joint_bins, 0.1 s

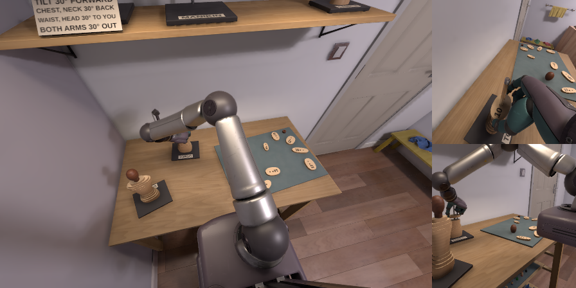R joints -10 61 42 79 97 -84 -7, 616 200 143, 46 1 -89, 2 -100 0, 38, tips 15 11 124, 15 83 125, 7 45 63, -10 43 56, -22 42 51. Torso joints 686. Base. Camera 17 139 805, 61 -13 -79, -21 -98 0

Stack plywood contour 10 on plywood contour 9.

128 129 128 128 128 128 128 64 128 122 128 128 134 128 128 128 128 128 128 128 128 128 128 128 128 128 128
